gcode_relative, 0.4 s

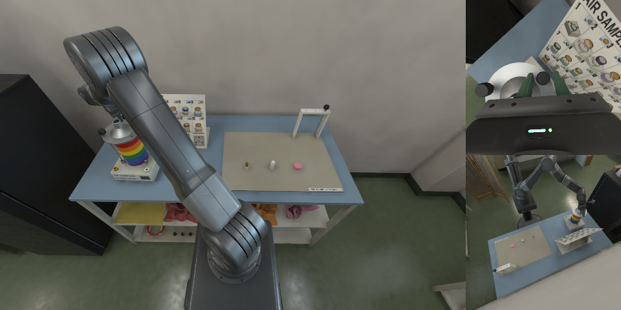R 588 501 1042, 35 30 -89, 78 -62 10, 40. Base. Head 1 49. Camera -91 4 1571, 65 1 -76, 2 -100 0

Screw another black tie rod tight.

G91 G1 X0.6 Y0.2 Z-1.0 A-18.3 B0.7 C41.2 S39.5
